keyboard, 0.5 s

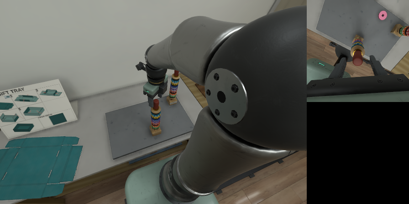R 11 471 380, 0 100 0, 58 0 81, 60. Base. Head -19 52. Camera 818, 0 79 61, 100 0 0

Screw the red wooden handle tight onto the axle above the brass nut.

> a31 r60 w30 q14
